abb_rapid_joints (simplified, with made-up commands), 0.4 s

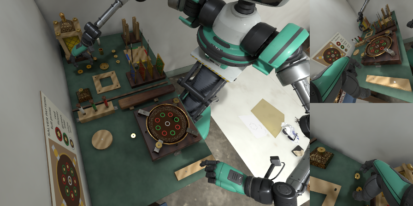R joints 98 75 -111 81 63 -45 54, 549 -535 94, -2 1 -100, 85 -53 -2, 66, tips 15 6 124, 24 87 125, 6 87 125, -10 40 66, -21 39 60. L joints 61 65 -50 79 119 -76 -72, 516 320 178, 5 -18 -98, -24 95 -18, 48, tips 15 -4 125, 15 -89 125, 6 -44 74, -9 -40 66, -21 -39 59. Torso joints 264. Base. Camera 755 188 805, -40 -31 -86, -71 70 8
T_ROB_R: MoveAbsJ [97.5,74.7,-110.9,81.1,63.1,-45.2,54.3], v10, fine, tool0;
T_ROB_R: g_MoveTo 66.2;
T_ROB_R: Set_thumb [14.7,6.0,124.3];
T_ROB_R: Set_index [24.0,87.2,125.5];
T_ROB_R: Set_middle [6.2,87.1,125.0];
T_ROB_R: Set_ring [-9.8,40.3,66.2];
T_ROB_R: Set_little [-21.0,38.9,59.7];
T_ROB_L: MoveAbsJ [60.5,65.0,-50.2,78.9,119.1,-76.4,-71.6], v10, fine, tool0;
T_ROB_L: g_MoveTo 47.8;
T_ROB_L: Set_thumb [15.2,-3.8,124.5];
T_ROB_L: Set_index [15.1,-89.3,125.5];
T_ROB_L: Set_middle [6.5,-44.0,74.0];
T_ROB_L: Set_ring [-9.4,-40.2,65.8];
T_ROB_L: Set_little [-21.4,-39.1,59.4];
Set_torso [264.3];
Set_base [0.0,0.0,0.0];

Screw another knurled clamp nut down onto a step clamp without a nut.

T_ROB_R: MoveAbsJ [92.5,65.1,-115.1,64.1,66.2,-39.6,61.3], v200, fine, tool0;
T_ROB_R: g_MoveTo 66.5;
T_ROB_R: Set_thumb [14.7,6.0,124.4];
T_ROB_R: Set_index [24.1,88.0,125.3];
T_ROB_R: Set_ring [-9.9,40.5,66.2];
T_ROB_R: Set_little [-20.7,38.9,59.8];
T_ROB_L: MoveAbsJ [60.6,65.3,-50.1,79.2,119.3,-76.5,-71.4], v10, fine, tool0;
T_ROB_L: g_MoveTo 47.2;
T_ROB_L: Set_thumb [15.3,-3.9,124.5];
T_ROB_L: Set_index [15.1,-89.7,125.5];
T_ROB_L: Set_middle [6.5,-44.0,74.1];
T_ROB_L: Set_ring [-9.5,-40.3,65.8];
T_ROB_L: Set_little [-21.3,-39.1,60.0];
Set_torso [263.0];
